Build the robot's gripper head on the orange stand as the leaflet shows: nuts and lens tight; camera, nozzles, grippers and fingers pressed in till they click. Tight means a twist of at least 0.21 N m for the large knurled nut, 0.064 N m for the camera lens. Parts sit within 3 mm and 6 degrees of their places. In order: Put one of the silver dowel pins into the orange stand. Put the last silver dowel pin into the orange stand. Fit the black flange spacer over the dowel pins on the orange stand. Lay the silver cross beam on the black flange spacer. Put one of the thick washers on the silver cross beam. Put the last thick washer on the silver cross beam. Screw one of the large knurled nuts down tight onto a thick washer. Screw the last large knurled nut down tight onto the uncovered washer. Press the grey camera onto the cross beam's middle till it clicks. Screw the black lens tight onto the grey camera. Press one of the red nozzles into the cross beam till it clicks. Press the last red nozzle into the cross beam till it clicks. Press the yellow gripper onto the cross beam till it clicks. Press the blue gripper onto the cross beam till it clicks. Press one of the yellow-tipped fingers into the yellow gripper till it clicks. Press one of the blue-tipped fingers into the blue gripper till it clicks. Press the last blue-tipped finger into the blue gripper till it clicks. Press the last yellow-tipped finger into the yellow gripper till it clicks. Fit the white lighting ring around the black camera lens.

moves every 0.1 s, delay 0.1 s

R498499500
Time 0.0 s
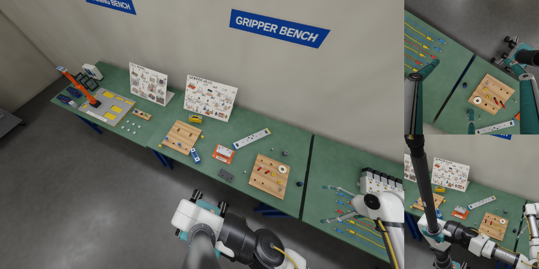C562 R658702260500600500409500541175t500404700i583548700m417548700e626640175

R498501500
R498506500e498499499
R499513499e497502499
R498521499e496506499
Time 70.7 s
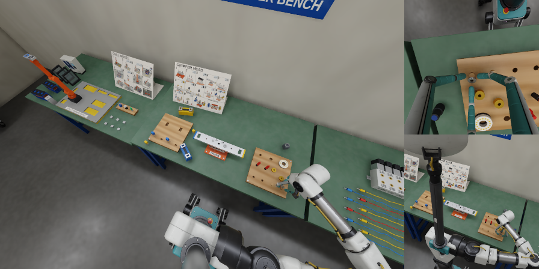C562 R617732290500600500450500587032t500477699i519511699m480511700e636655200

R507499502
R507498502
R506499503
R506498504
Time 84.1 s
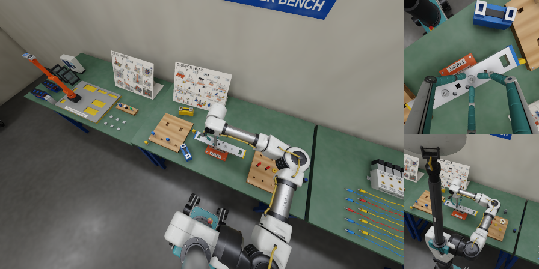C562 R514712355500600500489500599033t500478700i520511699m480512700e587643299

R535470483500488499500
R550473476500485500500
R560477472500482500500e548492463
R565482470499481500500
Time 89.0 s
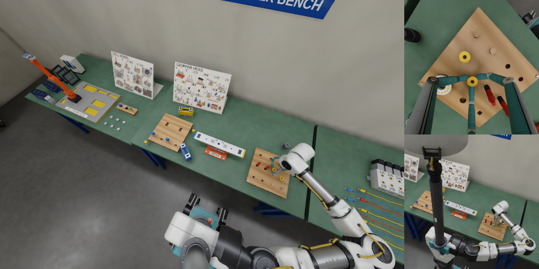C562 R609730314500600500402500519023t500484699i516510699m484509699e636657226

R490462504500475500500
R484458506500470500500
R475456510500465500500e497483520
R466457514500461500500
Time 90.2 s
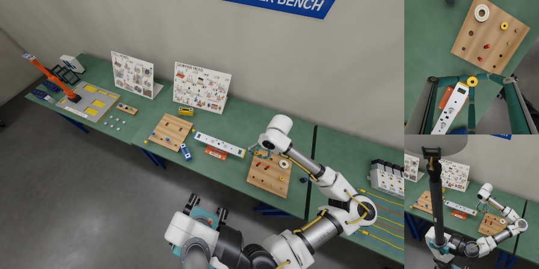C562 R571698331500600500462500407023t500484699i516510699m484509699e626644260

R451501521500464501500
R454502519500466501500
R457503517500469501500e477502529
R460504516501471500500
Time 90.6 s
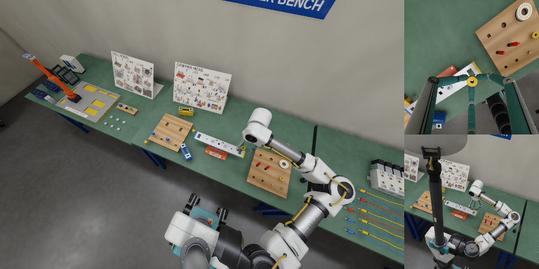C562 R554699338500600499508499400023t500484699i516510699m484509699e616645275

R464505515501474500500
R468506513501476500500
R472506511500478500500
R475507510500481500500
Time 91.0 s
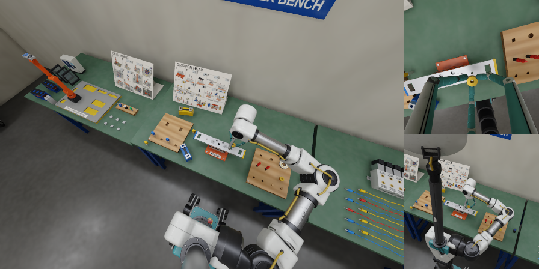C562 R541700344500600499541500409023t500484699i516510699m484509699e608646284

R480509507501486500500
R485510505501491500500
R491510502
R495510501i486491495m515493495
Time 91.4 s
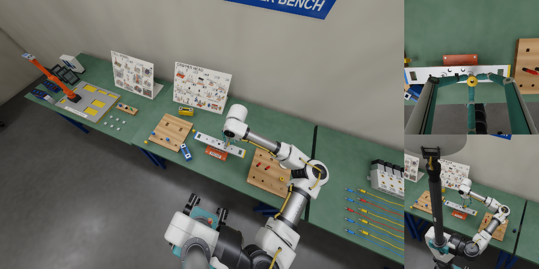C562 R534704346500600500558500418023t500484699i516510699m484509699e603648289

hold
hold
hold
hold
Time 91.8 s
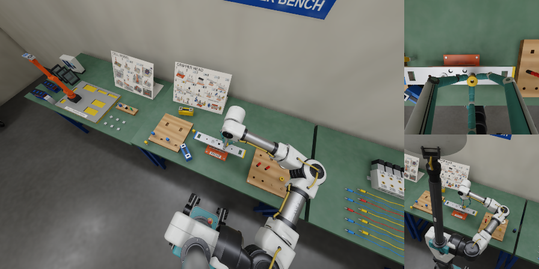C562 R533707347500600500559500419023t500484699i517509699m484509699e602650289

R499500500500499500500
R498501500
R498501501i485493495m514492495
R498502500
R498502500
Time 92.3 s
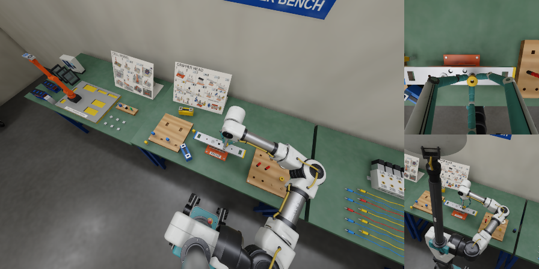C562 R533707347500600500559500420023t500484699i517509699m484509699e602650289

R499503499
R499502499
R499502499
R499502500
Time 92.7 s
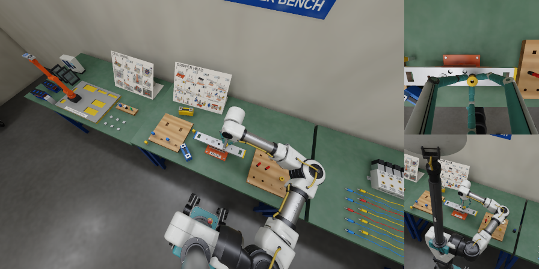C562 R533709347500600500559500420023t500484699i516510699m484509699e602651289

R499503500
R499503500
hold
R498501499
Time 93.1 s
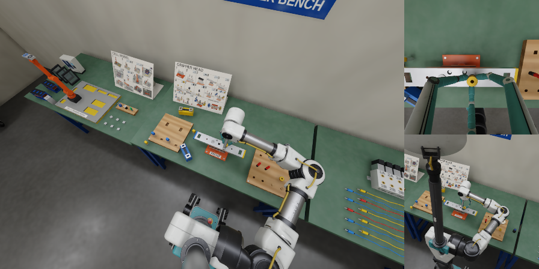C562 R533710347500600500559500420023t500484699i516510699m484509699e602652289

R498501499
hold
hold
R499500500500525500500t500515495i479489492m521488492e501498499
R499499500500550500500t500518494i476487490m524487490
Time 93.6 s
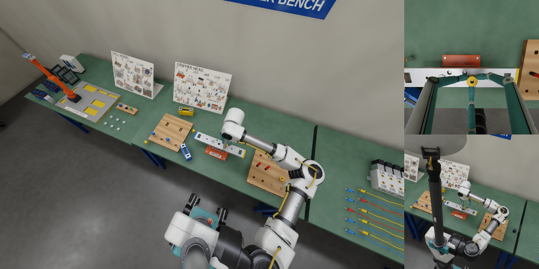C562 R533710347500600500559500420023t500483699i516510699m484509699e602652289

R500499500500568500500i475487489m524486490
R500499499500572500500e502497498
R500499499500572500500
R500499499500572500500
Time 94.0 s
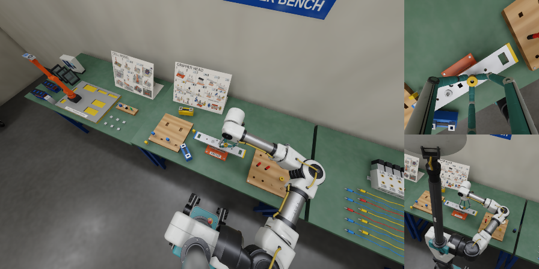C562 R533711348500600500493500400022t500484699i516509699m485509699e603651289

R500499499500572500500
R499499499500573500500e503497498
R499499499500573500500
R499499498500573500500
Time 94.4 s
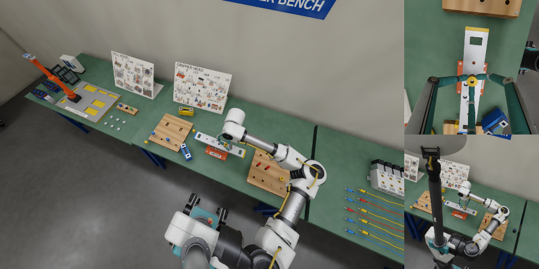C562 R533711348500600500418500443022t500484699i516509699m485509699e603650289

R499499498500572500500e501497499
R499499498500572500500
R498499499500573500500
R498499499500573500500e501496499
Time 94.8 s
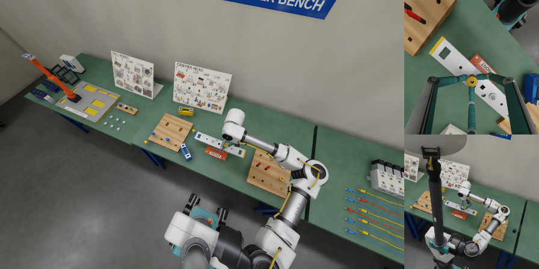C562 R533710347500600501404500528022t500484699i516510699m485509699e603648288

R498499499500573500500
R498499499500572500500
R498499499500572501500
R498499499500572501500m524485490e501496499
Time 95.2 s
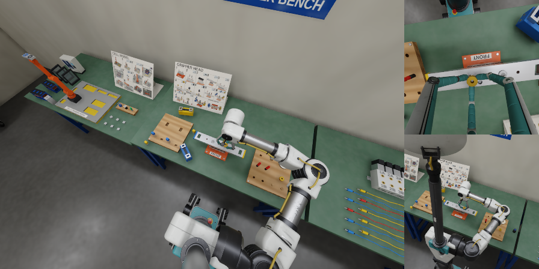C562 R533710347501600500452500588022t500484699i516509699m485509699e603647288

R498499499500573500500
R498499500500573500500
R498499500500573500500
R498499500500572500500e499495500
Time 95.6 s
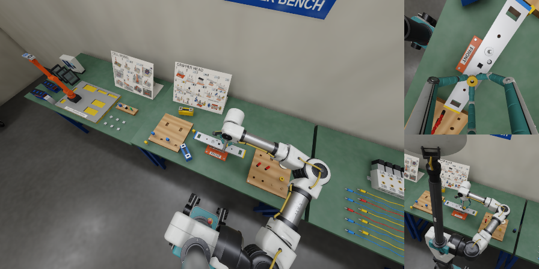C562 R533710347500600500549500587022t500484699i516509699m485509699e603645288

R498499500500572500500
R498499500500569500500
R499499500500551500500
R499499500500530500500
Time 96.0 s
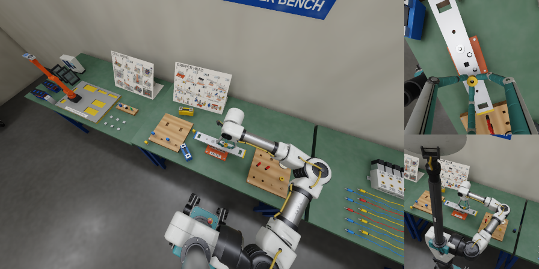C562 R533711347500600499598500517022t500484699i516509699m485509699e603644289

R499499499500513500500
hold
hold
hold
